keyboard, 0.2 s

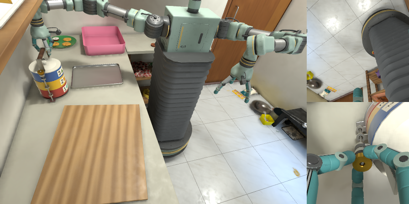R -551 522 893, 0 100 0, -36 0 -93, 20, tips 0 -13 142, 18 6 145, -19 10 146. L 438 495 639, 0 100 0, -98 0 -18, 142, tips 0 82 147, 71 -41 147, -71 -41 147. Base. Camera 732, 7 69 72, 99 -10 0

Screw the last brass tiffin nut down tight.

R> a1 f1 q3 x15 thumb 0 -2 1 index 6 2 4 middle -7 3 4
